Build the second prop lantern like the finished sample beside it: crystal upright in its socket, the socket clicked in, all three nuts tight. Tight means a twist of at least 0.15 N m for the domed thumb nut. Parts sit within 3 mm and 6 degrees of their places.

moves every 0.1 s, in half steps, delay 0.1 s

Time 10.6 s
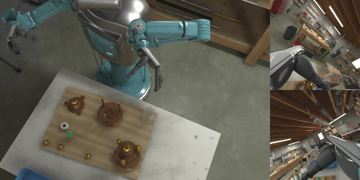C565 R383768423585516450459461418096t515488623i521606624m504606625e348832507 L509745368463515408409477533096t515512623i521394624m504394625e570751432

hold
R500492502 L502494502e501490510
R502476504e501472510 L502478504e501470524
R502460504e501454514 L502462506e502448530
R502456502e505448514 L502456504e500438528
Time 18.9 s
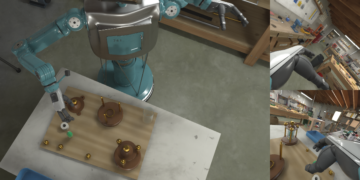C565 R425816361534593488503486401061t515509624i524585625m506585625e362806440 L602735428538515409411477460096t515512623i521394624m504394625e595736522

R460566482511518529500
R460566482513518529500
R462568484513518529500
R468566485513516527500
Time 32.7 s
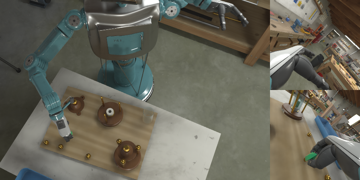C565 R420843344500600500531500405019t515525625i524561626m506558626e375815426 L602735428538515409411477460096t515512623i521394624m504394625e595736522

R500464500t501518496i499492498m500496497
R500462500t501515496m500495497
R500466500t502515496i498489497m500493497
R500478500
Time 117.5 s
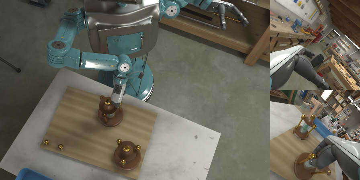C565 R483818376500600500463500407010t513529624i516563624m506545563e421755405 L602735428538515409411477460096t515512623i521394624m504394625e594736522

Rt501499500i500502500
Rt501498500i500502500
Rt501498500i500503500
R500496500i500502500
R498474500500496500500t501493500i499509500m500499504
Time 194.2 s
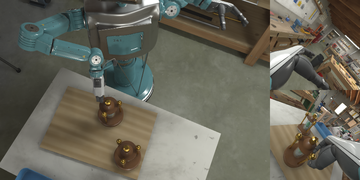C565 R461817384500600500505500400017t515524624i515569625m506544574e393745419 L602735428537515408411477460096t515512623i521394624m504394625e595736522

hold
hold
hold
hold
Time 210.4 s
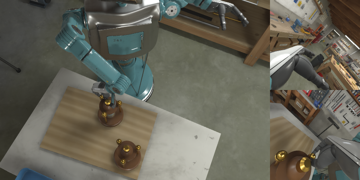C565 R461818384500600500410500543010t514529624i516562625m507545563e435739414 L602735428538515409411477460096t515512623i521394624m504394625e595736522

hold
hold
Rt502508498i501493498
R500498498500498500500t500501500i500499500
R500500498500492500500t500499500i500501500
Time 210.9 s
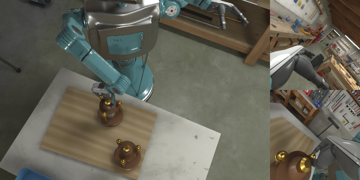C565 R461818384500600500409500542011t514528624i516563625m507545563e436740414 L602735428538515409411477460096t515512623i521394624m504394625e595736522

R500500498500478500500t500499500i500501500
R498500500500444500500t500498500i500501500e467504494
R498500500500410500500t500497500i500502500e449502494
R500500498500394498500t500497500e439500497
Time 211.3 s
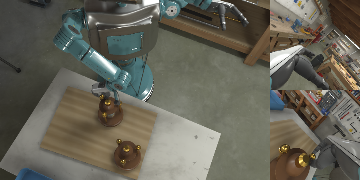C565 R461818384500600500400500505014t514526624i516565625m507545563e430740414 L602735428538515409411477460096t515512623i521394624m504394625e595736522

R500498500500390500500
R500500500500392500500i500502500m500500501
R502500498500392498500t501501500i500502500m500499505
R502500498500392498500i500502500m500498507e414500520
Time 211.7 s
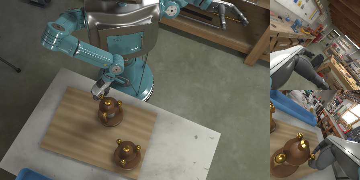C565 R461818384500600500428500431017t514524624i516567625m507545565e415738416 L602735428538515409411477460096t515512623i521394624m504394625e595736522

R500500500500390500500m499499508
R500500502500390500500e385542515
R500498500500398498500m500500503
R498500498500438498500m500500502
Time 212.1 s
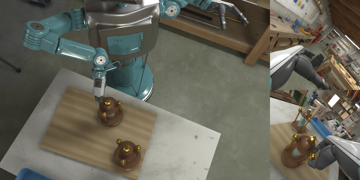C565 R461818384500600500499500400016t515525624i516568625m506544573e393745419 L602735428537515408411477460096t515512623i521394624m504394625e595736522

R500500498500478500500i499500500
hold
hold
Rt500502500i500497500
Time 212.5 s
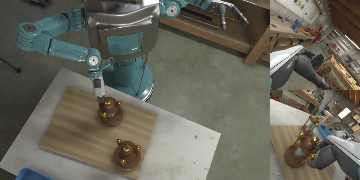C565 R461818384500600500509500400016t515525624i515569625m506543574e390746420 L602735428538515409411477460096t515512623i521394624m504394625e595736522

Rt500504500i500494500
hold
Rt500499500i500494500
Rt501501500i501497499
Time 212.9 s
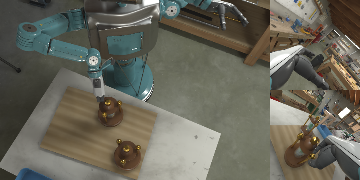C565 R461818384500600500508500400013t514526624i515564626m506544574e390746420 L602735428538515409411477460096t515512623i521394624m504394625e595736522

Rt501507499i501493498m500500499
Rt502513497i502489496m500500497
Rt502514496i502488496
R500500500500506500500t501514496i502487496m500500497
R500500500500546500500m500500497
R500500500500588500500t501513497m500500497e588470474
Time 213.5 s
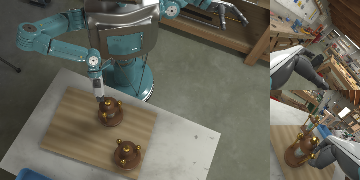C565 R461818384500600500507500400010t515528624i516562625m506544571e390746420 L602735428538515409411477460096t515512623i521394624m504394625e595736522

R500500500500610500500t501509498i501491498m500500497
R500500500498614500500t502510498i501490497m500500497e608480476
R500500500500614502500t503512497i501489497m500500497
R500500500500614502500t504514496i502488496m500500497
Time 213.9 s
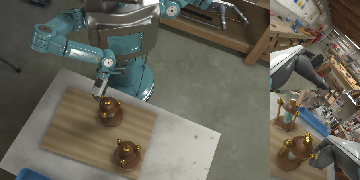C565 R461818384501600500439501421010t513528624i515562625m506544567e410741415 L602735428538515409411477460096t515512623i521394624m504394625e595736522

R500500500500614502500m500500497e570514482
R500500500500612500500m500501498
R500500500500602500500e543512491
R500502502502592502500e562480517
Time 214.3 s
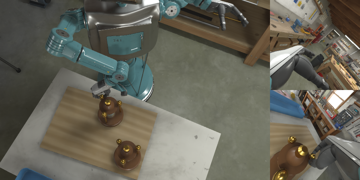C565 R461818384500600500400500492010t513528624i516562625m507544563e425744411 L602735428538515409411477460096t515512623i521394624m504394625e595736522

R500500500500572500500e570462532
R500498498498538500500
hold
hold
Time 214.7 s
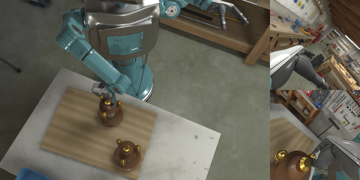C565 R461818384500600500409500542010t514528624i516562625m507545563e436739415 L603735429538515409411477460096t515512623i521394624m504394625e595736522

R500500498500500500500
hold
Rt503507498i501493498
Rt500501500i500499500
R500500498500496500500t500499500i500501500
R500500500500488500500t500498500i500501500
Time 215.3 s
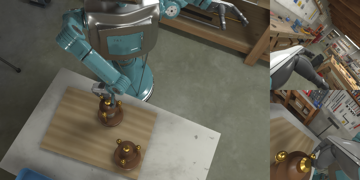C565 R461818384500600500409500542011t514528624i516563625m507545563e436740414 L602735428538515409411477460096t515512623i521394624m504394625e595736522

R500500500500466500500t500498500i500502500e481502496
R500500500500430500500t500498500i500502500e459502494
R498502500500402500500e445502494
R500500500500392498500i500503500m500499502
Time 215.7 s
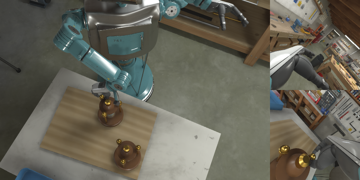C565 R461818384500600500400500507015t513525624i516566626m507545563e429740414 L602735428538515409411477460096t515512623i521394624m504394625e595736522

R502500498500392498500t501500500m500499506
R500498498500392500500m500498507
R500500500500390500500m500499507
R500500500500390500500m500500502
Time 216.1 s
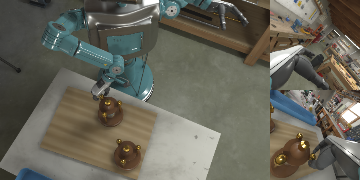C565 R461818384500600500420500440016t514525624i516568626m507543568e418738416 L602735428538515409411477460096t515512623i521394624m504394625e595736522

R502500500500392500500t501500501m500500502
R502500500500392500500m500500502e381548515
R500500498500412498500t501500500
R498500498500454498500m500501502
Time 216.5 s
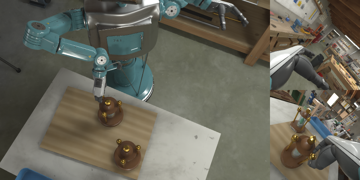C565 R461818384500600500497500400016t515525625i516569626m507543573e392746420 L602735428537515408411477460096t515512623i521394624m504394625e595736522

hold
hold
hold
Rt500504500i500495500
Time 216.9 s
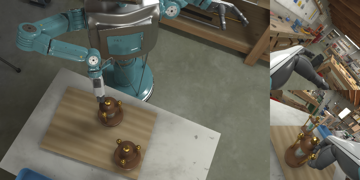C565 R461818384500600500509500400016t515525624i516569626m507544574e390747420 L602735428538515409411477460096t515512623i521394624m504394625e595736522

hold
R500500500t500504500i500494500
Rt500499500i500494500
Ri500496500
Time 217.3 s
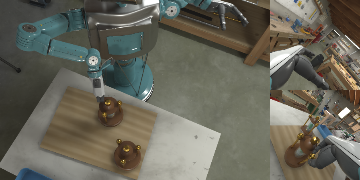C565 R461818384500600500509500400011t515528624i516564626m507544574e390747420 L602735428538515409411477460096t515512623i521394624m504394625e595736522

Rt500505499i500495498
Rt501510498i501491497m500500497
Rt501514496i502487495
R498500500500520500500t501513497m500500497
R498500500500564500500i502487496m500500497e566474481
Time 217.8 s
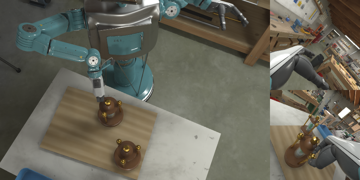C565 R461818384500600500507500400009t515529624i515562625m507544572e390747420 L602735428538515409411477460096t515512623i521394624m504394625e595736522

R500500500500600502500m500500497
R500500500500612502500t501513497m500500497e612472473
R500500500500614500500m500500497
R498500500500614500500
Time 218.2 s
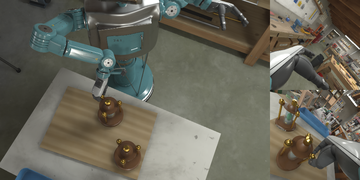C565 R461818384501600500432501427009t515528624i515561625m507544568e412741414 L602735428538515409411477460096t515512623i521394624m504394625e595736522

R500500502500614502500m500500497e579506483
R500500502500612502500
R500500500498608502500m500500497
R500500502500598502500e546502499
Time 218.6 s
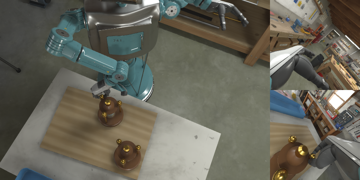C565 R461818384500600500400500491009t515529624i515561625m507544565e424743411 L602735428538515409411477460096t515512623i521394624m504394625e595736522

R500502502500586500500e569468526
R500500500498558500500e560464532
hold
R500500498
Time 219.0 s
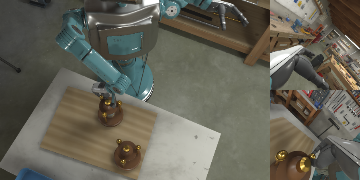C565 R461818384499600500409500542009t514529624i515562625m507544563e435740414 L602735429538515409411477460096t515512623i521394624m504394625e595736522

hold
R500500500500500500500t503511497i502489496m500501499
Rt501504499i501495499m500501500
R500500498500498500500t500499500i500501500m500499500
R500500498500492500500t500499500m500499501
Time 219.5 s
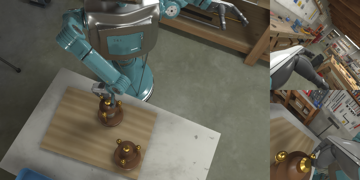C565 R461818384500600500409500542010t514528624i516562626m507545563e436739415 L602735428538515409411477460096t515512623i521394624m504394625e595736522

R500500500500484500500t500498500i500501500
R498500500502454500500t500498500i500502500e469506491
R498500500502416500500t500496500i500505500e451504491
R498502498500396500500t501497500m500500505e439502495
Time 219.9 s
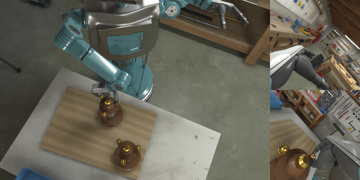C565 R461818384500600501402500518013t514526624i515565626m507544564e433739414 L602735428538515409411477460096t515512623i521394624m504394625e595736522

R500500500498392498500t501498500m499500506
R502500500500392498500m499500506
R502498498500390500500t501501500m500500506
R500500498500390500500m500500505
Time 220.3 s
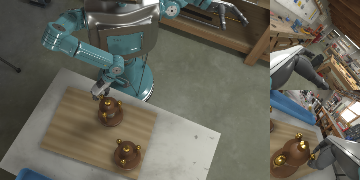C565 R461818384500600500419500442018t515523624i515569626m506543570e420738415 L602735428538515409411477460096t515512623i521394624m504394625e595736522

R500500500500392500500m500500502
R500500500500392500500t500501500m500500501e387538515
R500500500500394498500m500500501
R500500498500428498500
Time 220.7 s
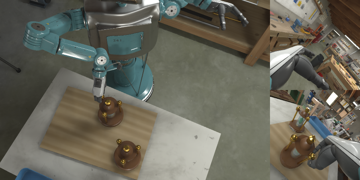C565 R461818384500600500486500401017t515524624i515569626m506543573e400742418 L602735428537515408411477460096t515512623i521394624m504394625e595736522

R500500498500470500500
hold
hold
R498500500t500501500i500497499
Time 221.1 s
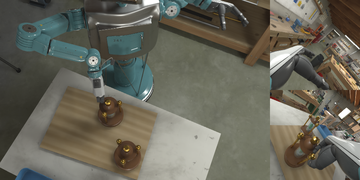C565 R461818383500600500509500400016t515525624i515569626m506543574e390747420 L602735428538515409411477460096t515512623i521394624m504394625e595736522

Rt500504500i500494500
Rt500504500
Rt500504500i500495500
Rt500499500i500496500
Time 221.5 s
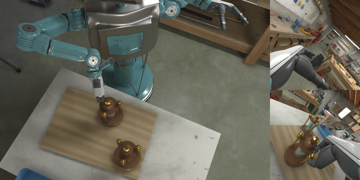C565 R461818384500600500509500400012t515527625i515564626m506543574e389747420 L602735428538515409411477460096t515512623i521394624m504394625e595736522

Rt500504499i500495498
Rt500508498i501491497m500500497
Rt501513497i502488496
R500500500500502500500m500500497
R500500500500538500500m500500497
R502500500500582500500m500500497e584466477
R502500500500606500500m500500497
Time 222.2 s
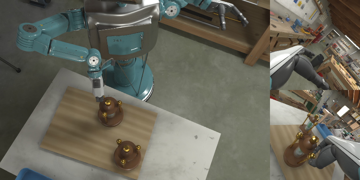C565 R461818384500600500490501401009t515528624i515562625m507544570e398744418 L602735428538515409411477460096t515512623i521394624m504394625e595736522

R500500500498614500500t503513496i502488496m500500497e608478476
R500500500498616500500m500500497
R500500498500616502500m500500497e588502480
R502500498500614502500m500500497
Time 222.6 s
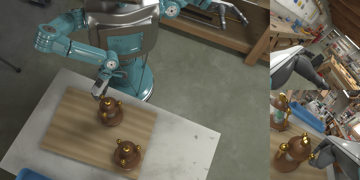C565 R461818384501600500420500440009t513528624i516561625m507544566e418741413 L602735428538515409411477460096t515512623i521394624m504394625e595736522

R500500498500614502500
R500500498500606500500e543520485
R500500498500594500500t505513497i501489497m500501499e558484512
R500500498500578500500e572460532
